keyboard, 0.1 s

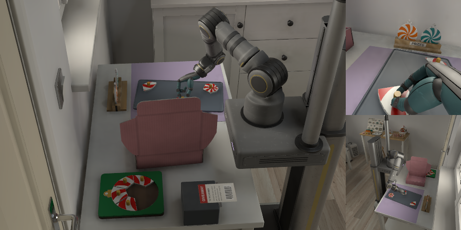R 35 1176 1534, -15 81 -57, -97 0 25, 2, tips 13 29 105, 14 50 105, 5 37 60. Base. Camera 1200, 0 64 77, 100 1 0

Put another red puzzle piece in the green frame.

> x2
